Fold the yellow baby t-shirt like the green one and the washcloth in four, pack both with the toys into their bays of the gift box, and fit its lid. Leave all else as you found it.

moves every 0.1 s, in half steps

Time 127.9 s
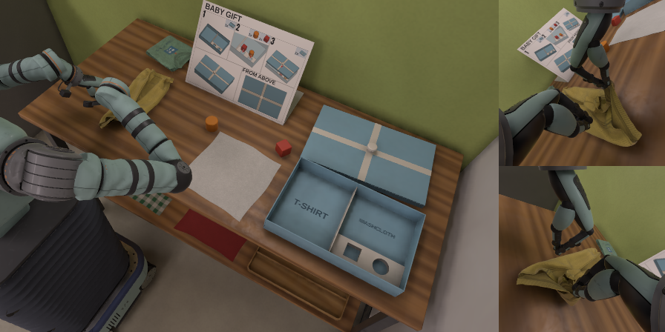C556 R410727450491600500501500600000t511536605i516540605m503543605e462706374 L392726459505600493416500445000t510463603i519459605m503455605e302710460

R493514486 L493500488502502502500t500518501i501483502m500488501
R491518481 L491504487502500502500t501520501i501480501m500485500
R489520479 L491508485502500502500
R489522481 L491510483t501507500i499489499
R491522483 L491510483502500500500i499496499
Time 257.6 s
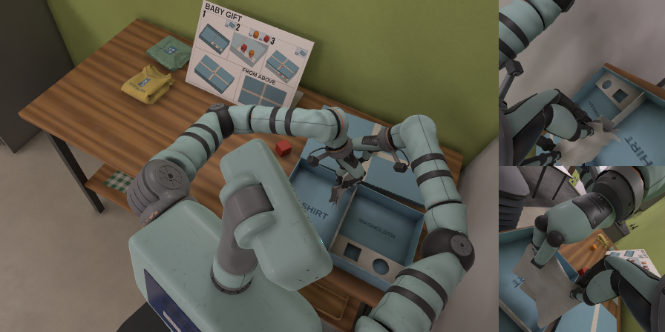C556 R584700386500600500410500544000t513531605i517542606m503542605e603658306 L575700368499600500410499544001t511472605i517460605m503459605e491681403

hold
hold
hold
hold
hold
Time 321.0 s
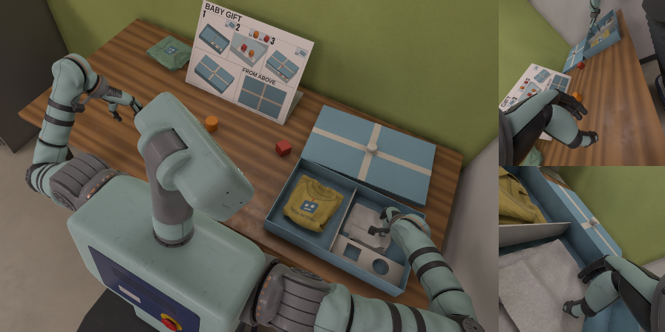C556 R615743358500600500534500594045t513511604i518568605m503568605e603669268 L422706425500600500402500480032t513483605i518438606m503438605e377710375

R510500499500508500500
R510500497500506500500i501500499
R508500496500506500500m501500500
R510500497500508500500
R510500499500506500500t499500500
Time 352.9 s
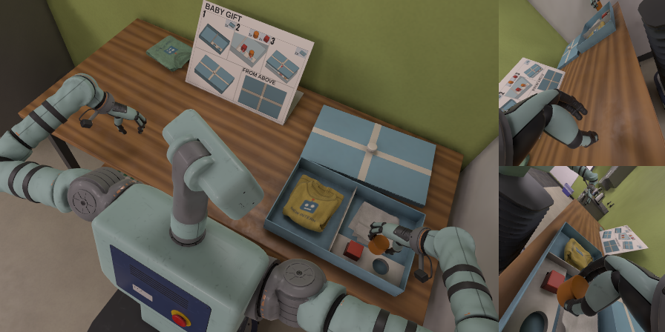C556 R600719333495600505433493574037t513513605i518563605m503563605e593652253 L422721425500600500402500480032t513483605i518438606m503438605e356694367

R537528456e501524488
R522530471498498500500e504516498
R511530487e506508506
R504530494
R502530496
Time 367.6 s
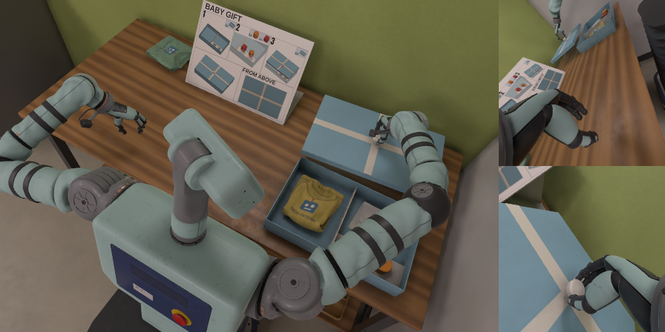C556 R615715420501600501519499598024t512522604i519558605m503558605e596653328 L422722425500600500402500480032t513483605i518438606m503438605e356694367

R486490469
R482490465500502500500
R482494461t504524491m501491496
R482496459
R480496459500502500500
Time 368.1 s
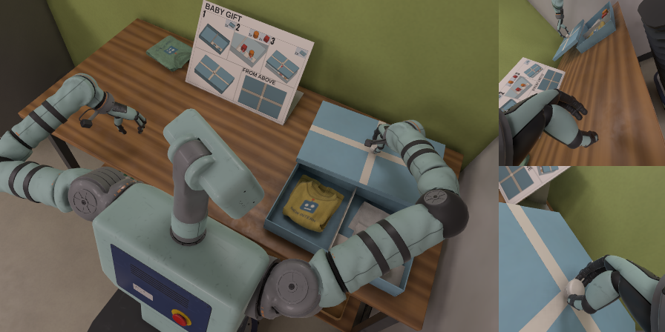C556 R610714410502600501520498598024t513521604i519558605m504558605e597645319 L422722425500600500402500480032t513483605i518438606m503438605e356694367

R480496461e508490468
R478496461498502502500e512500465
R480496459498502502500e512502465
R480496459500502500500e510500467
R480496461500502500500e508498464
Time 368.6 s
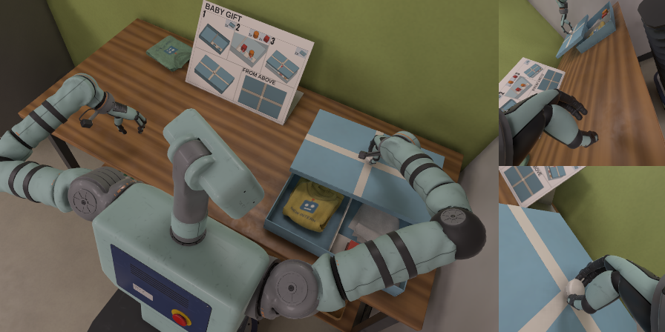C556 R605714400502600501523498597024t513521604i519558605m504558605e599642309 L422721425500600500402500480032t513483605i518438606m503438605e356694367

R480496459e510506467
R480496459500502502500
R480498461
R480498461498502500500
R480498459498502500500
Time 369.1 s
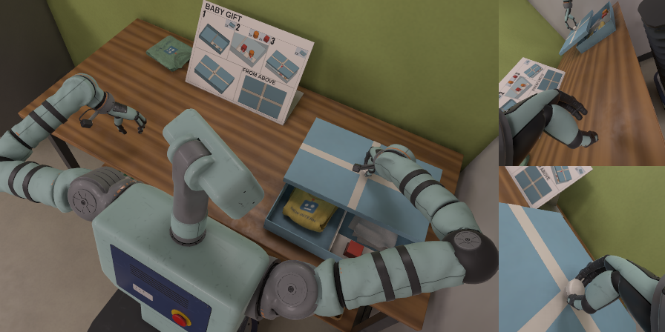C556 R600714390502600501524499597024t513521604i519558605m504558605e601642298 L422722425500600500402500480032t513483605i518438606m503438605e356694367

R480498461
R480498461500502500500
R480498459
R480498459500502502500
R480498461
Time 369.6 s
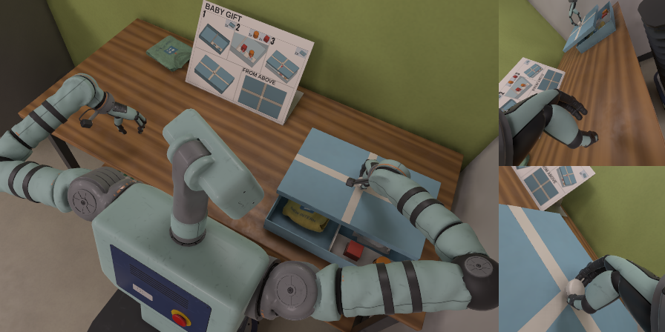C556 R594714378502600501526498596024t513521604i519558605m504558605e602644288 L422721425500600500402500480032t513483605i518438606m503438605e356694367

R480498461
R480500461498502500500
R480500461
R480500461500502500500
R480500461
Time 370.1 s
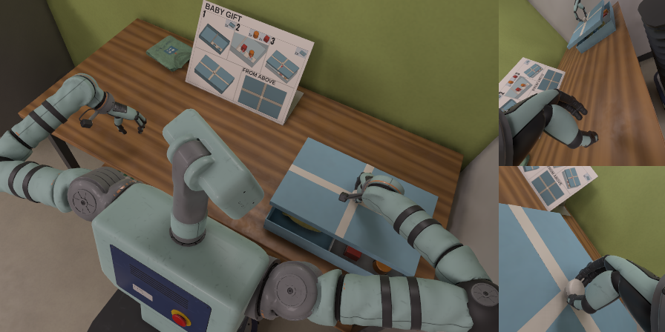C556 R589715369502600501528498596024t514521604i519558605m504558605e601646278 L422722425500600500402500480032t513483605i518438606m503438605e356693367

R480502463
R484502469498502502500
R487502473
R489504479500500500500
R491504483
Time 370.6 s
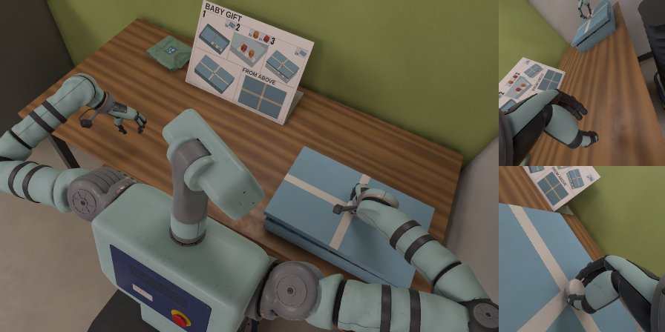C556 R585717361502600501529499596024t514521604i519558605m504558605e601649271 L422721425500600500402500480032t513483605i518438606m503438605e356693367

R495504490
R496506492
hold
R498498498
hold
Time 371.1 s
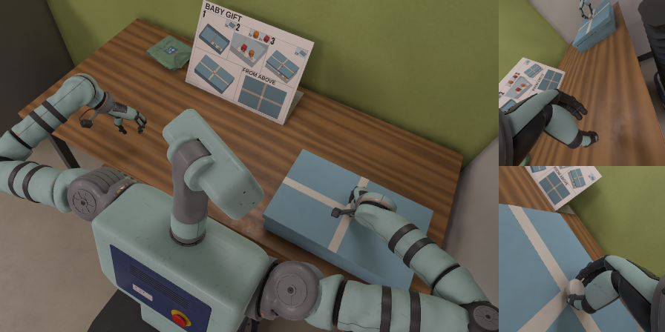C556 R584718360502600501528499596024t514521604i519558605m504558605e601650270 L422721425500600500402500480032t513483605i518438606m503438605e356693367

hold
hold
R500498498
R502500498500498502500
R502502496
R502502496500498502500
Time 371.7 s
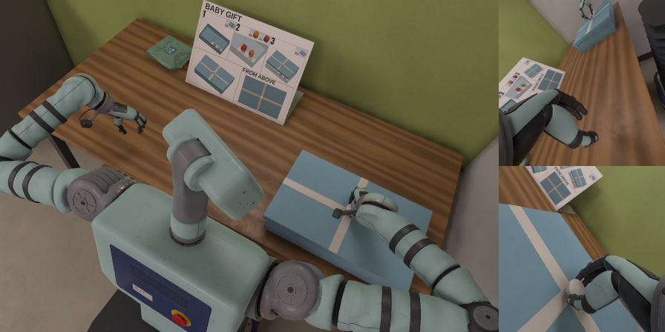C556 R585719359501600500527500596024t514521604i519558605m504558605e601650270 L422721425500600500402500480032t513483605i518438606m503438605e356693367

R502500498
R500500498500498500500
Rt502524492i498482494
hold
R500496498
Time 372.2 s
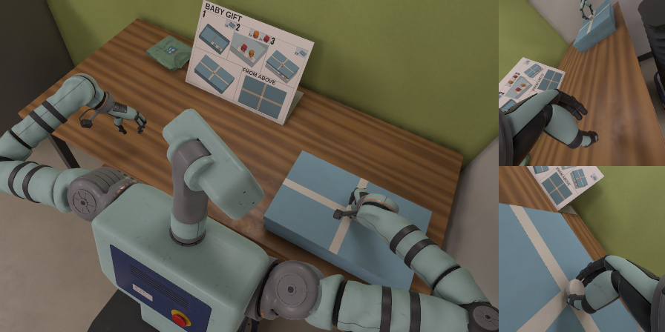C556 R585719359501600500526500596024t513521604i518558605m504558605e601650270 L422721425500600500402500480032t513483605i518438606m503438605e356693367

hold
hold
hold
R500496500498500502500
R500496500498498502500
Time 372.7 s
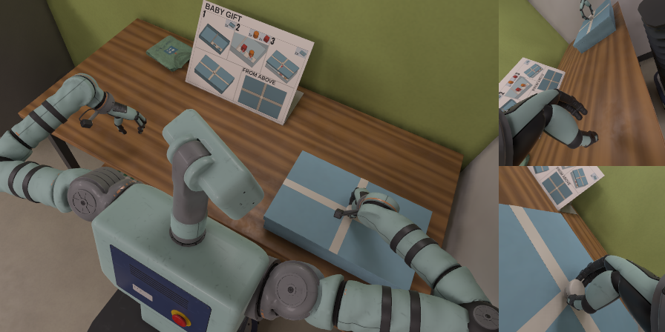C556 R585719360500600499526501597024t513521604i518558605m504558604e601650271 L422721425500600500402500480032t513483605i518438606m503438605e356693367

hold
hold
R498496498
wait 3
R500498498
R500500498
R500500498
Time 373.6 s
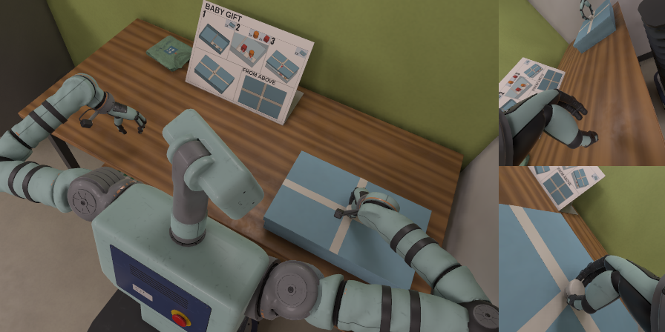C556 R585720360500600499525501597024t513521604i518558605m504558604e601650271 L422721425500600500402500480032t513483605i518438606m503438605e356693367

R500500498
R500502498
R498502498
R498502498
R500500498
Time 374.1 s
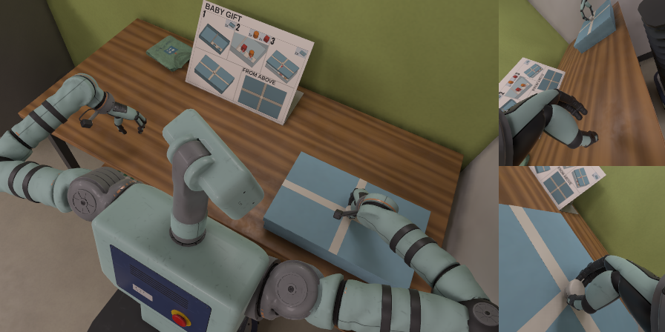C556 R585721360500600499526501597024t513521604i518558605m504558604e601650271 L422721425500600500402500480032t513483605i518438606m503438605e356693367

R500500498
R500502498
hold
R498500498
R498500498
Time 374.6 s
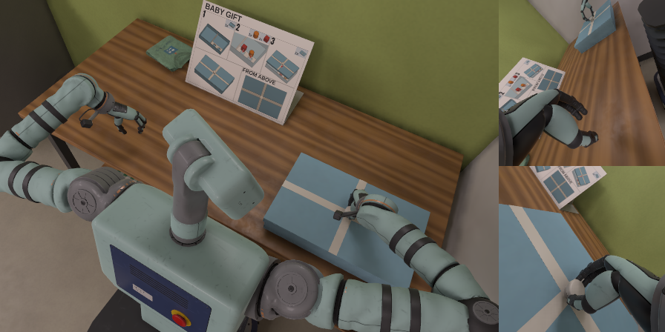C556 R585722360500600499525501597024t513521604i518558605m504558604e601650272 L422721425500600500402500480032t513483605i518438606m503438605e356693367

hold
hold
hold
R500500498
R500502498
R500504498
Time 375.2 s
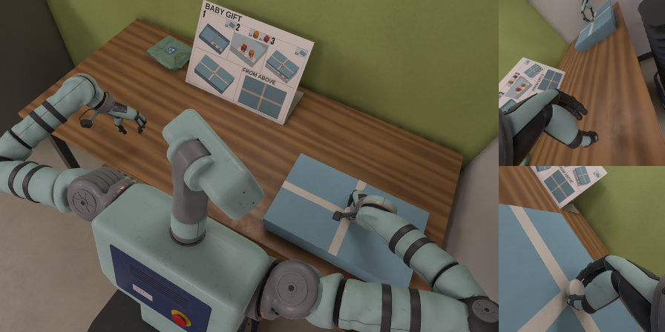C556 R585723360500600499525501597024t513521604i518558605m504558604e601650272 L422721425500600500402500480032t513483605i518438606m503438605e356693367

R500504498
R498502498
R498502498
Rt501524492
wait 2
R500500498
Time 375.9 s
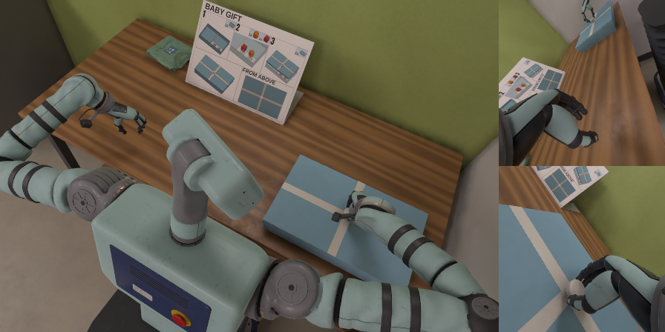C556 R585725360500600499526501597024t513521604i518558605m504558604e602651273 L422721425500600500402500480032t513483605i518438606m503438605e356693367

R500502498
hold
R500504498498498500500
hold
R500504498500500500500
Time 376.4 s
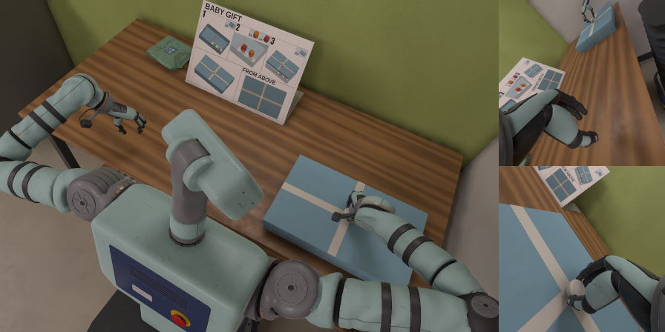C556 R585725360500600498525502597024t513521604i518558605m504558604e602650274 L422722425500600500402500480032t513483605i518438606m503438605e356693367

hold
hold
R502506496
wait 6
R500510498
R500512496
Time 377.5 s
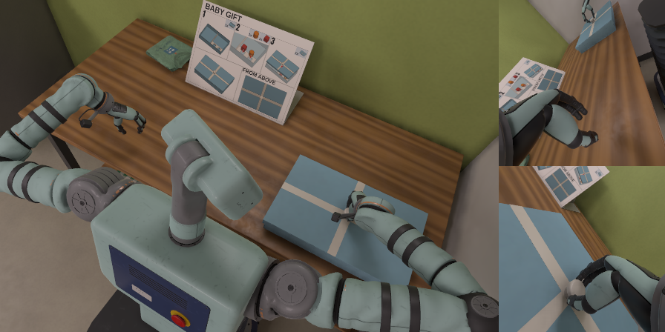C556 R585725360500600499525501597024t513520604i518558605m504557604e602650274 L422722425500600500402500480032t513483605i518438606m503438605e356693367

hold
R502512496
hold
R500514496t503526491i500484495m500493499
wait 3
R502512496
hold
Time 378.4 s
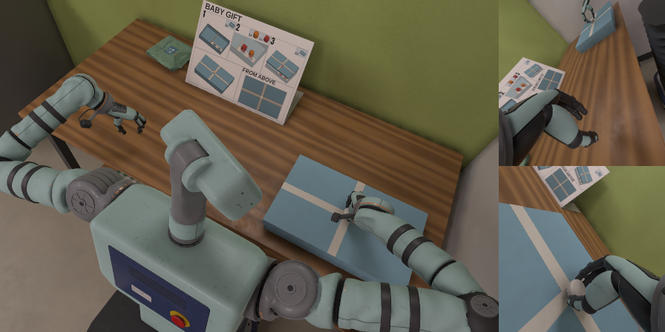C556 R585725360500600499525501597024t513521604i519558605m503558604e602651274 L422722425500600500402500480032t513483605i518438606m503438605e356693367

hold
hold
R502500498
R502502496
hold
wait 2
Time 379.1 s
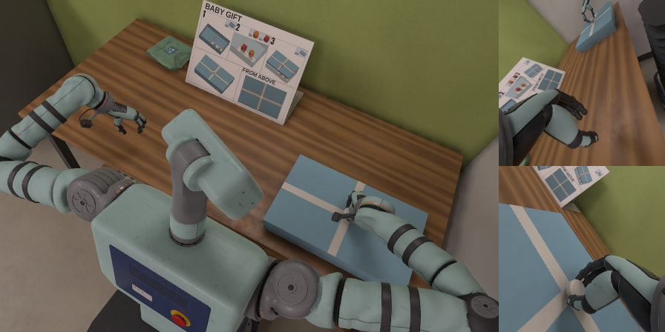C556 R585725360500600499525501597024t513521604i519558605m503557605e602651274 L422721425500600500402500480032t513483605i518438606m503438605e356693367

R500504496
R500502496
hold
hold
hold
R500500498
R500498498
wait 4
R500498496
hold
R500498498
hold
hold
R500496498
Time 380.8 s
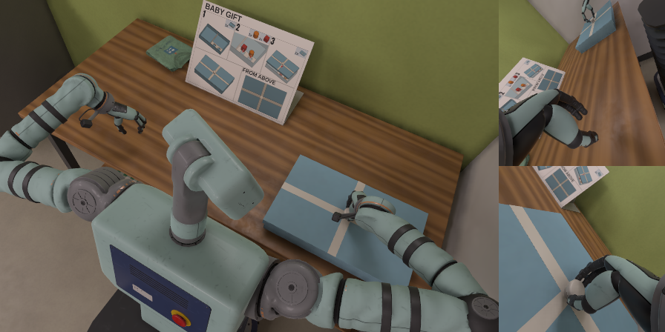C556 R585725360500600499525501597024t513521604i519558605m503558605e602651273 L422721425500600500402500480032t513483605i518438606m503438605e356693367

R500494498
R500494498
hold
hold
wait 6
R498498500
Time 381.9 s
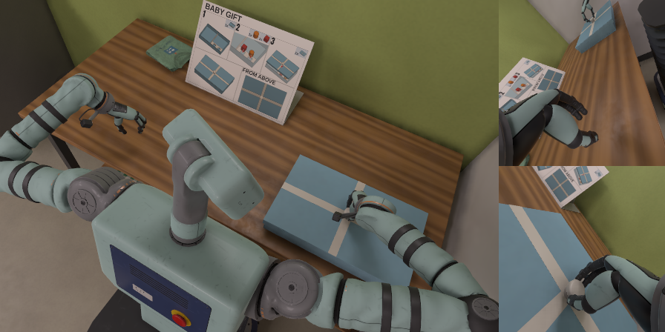C556 R585724360500600499525501597024t513521604i519558605m503558605e602651273 L422721425500600500402500480032t513483605i518438606m503438605e356693367

R498500500
hold
R498500498502500498500t501525491m501492497
hold
hold
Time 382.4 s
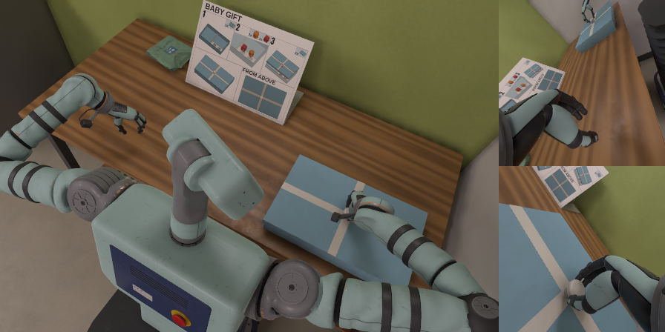C556 R585725360501600499525500597024t512521604i519558605m504558605e602651273 L422721425500600500402500480032t513483605i518438606m503438605e356693367

hold
R500502498
R500508498
R500512498
R500514498
R502516498
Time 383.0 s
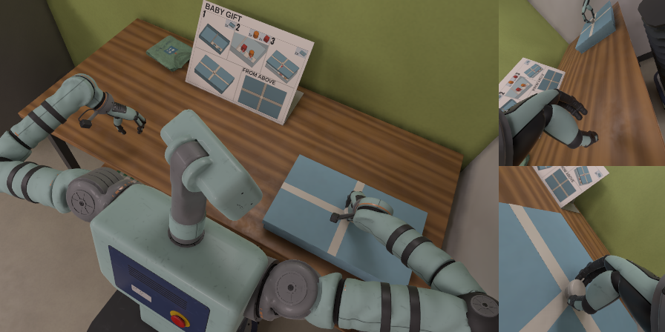C556 R584725360501600500525500597024t512521604i519558605m504558604e602651274 L422721425500600500402500480032t513483605i518438606m503438605e356693367

R502516498
R502518496
R502518496
hold
R502518496498500502500
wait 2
R502520496
hold
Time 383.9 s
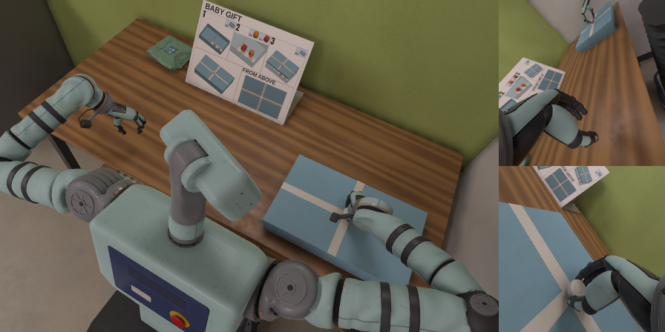C556 R584725360501600500525500597024t512520604i519557605m504558604e602651275 L422722425500600500402500480032t513483605i518438606m503438605e356693367

R502518496
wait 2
R502504498
R502508496
R502508496
R500504496
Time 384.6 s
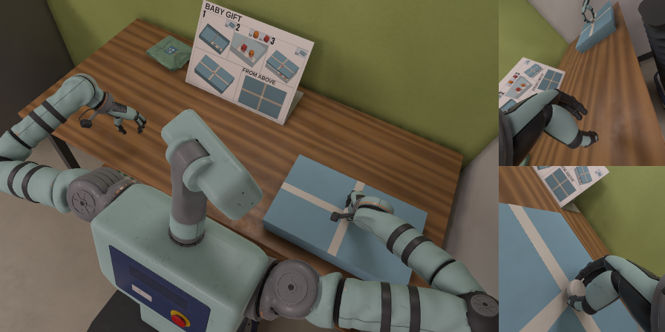C556 R584725360501600499525501597024t512520604i519557605m504558604e602651274 L422722425500600500402500480032t513483605i518438606m503438605e356693367

R502504496
R502504496
hold
hold
R500498498
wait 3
R500496498
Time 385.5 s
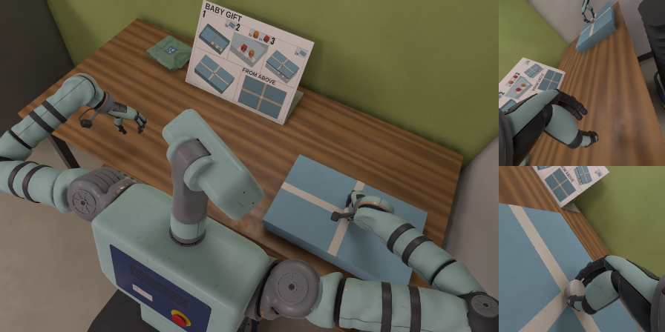C556 R585725360501600499525501597024t512521604i519557605m504558604e602651274 L422721425500600500402500480032t513483605i518438606m503438605e356693367

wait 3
R498498498t502518495i498489497m500495498
Rt500505499i499497499m500498499
Rt500499500i500501500m500501500
R500498498t500499500i501501500m500501500
Rt500498500i501501500m500502500
Rt500498500i500502500m500503500
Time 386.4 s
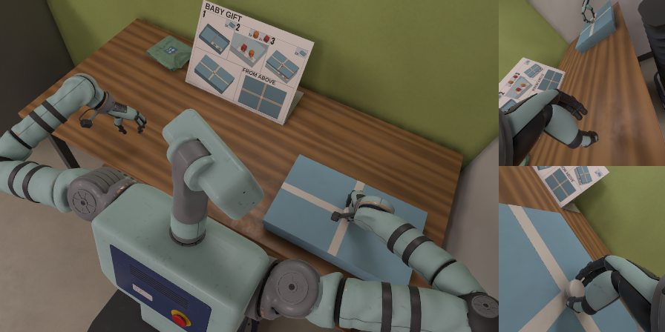C556 R585725360500600499525501597029t512518604i519560605m503560605e602651274 L422721425500600500402500480032t513483605i518438606m503438605e356693367

Rt500493500i500506500m500507500
Rt500489500i499512500m500512500
Rt500486500i499514500m500514500
Rt500490500i499510500m500510500
hold
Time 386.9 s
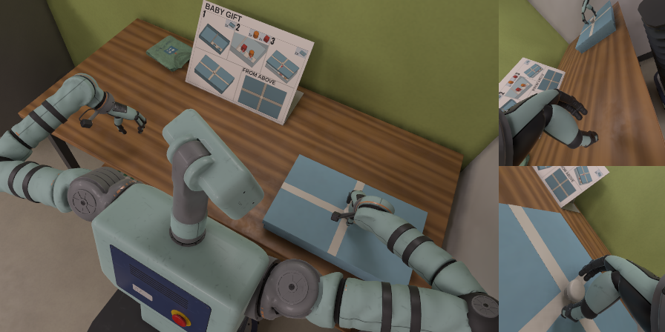C556 R585725360500600499525501597058t512504604i518575605m503575605e602651274 L422721425500600500402500480032t513483605i518438606m503438605e356693367

hold
hold
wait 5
R500492496
R500486496502500500500
R500472496
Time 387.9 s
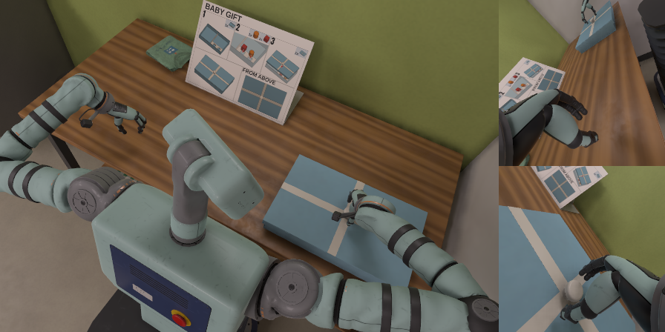C556 R585723360500600499525500597060t512503604i518575605m503576605e602651273 L422721425500600500402500480032t513483605i518438606m503438605e356693367

R498460498502498500500
R494452502502496500500
R488450503500494500500
R471450514500490500500
R455452523500486500500
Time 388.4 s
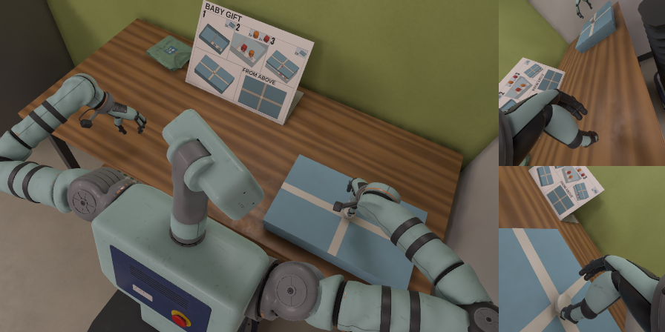C556 R580710363501600500519500598060t512503604i518575605m503576605e600649271 L422721425500600500402500480032t513483605i518438606m503438605e356693367

R446462527500484500500
R444474527500484502500
R444482527500486502500
R447486525500486500500e497470552
R447488523502486500500e493470552
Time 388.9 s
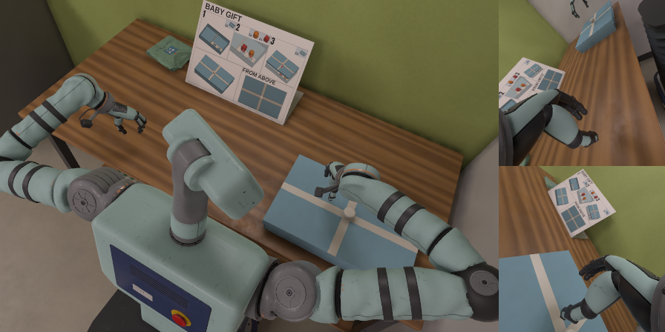C556 R565704370501600500505500600060t512503604i518575605m503576605e600642284 L422721425500600500402500480032t513483605i518438606m503438605e356693367

R445488523502486500500
R443490523500484500500
R443492523500484502500
R441492523502486502500
R439492523502486500500
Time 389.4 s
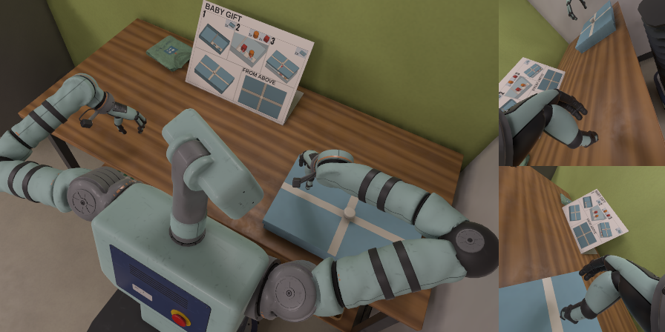C556 R548703377501600500490500600060t512503604i518575605m503576605e597635299 L422722425500600500402500480032t513483605i518438606m503438605e356693367

R439492523500486500500
R437494522500486502500
R437496522502486502500e473484559
R439496521502486500500e469484556
R447496515500488500500e475490547
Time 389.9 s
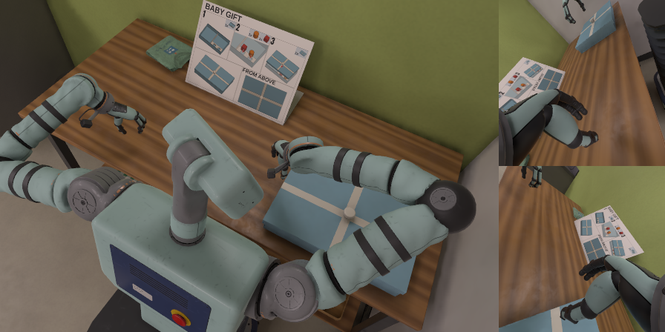C556 R531702384501600500477500597060t512503604i518575605m503576605e590630316 L422722425500600500402500480032t513483605i518438606m503438605e356694367

R457496514500490502500e478494539
R467496510502492502500
R478496505502494500500
R488498501
hold
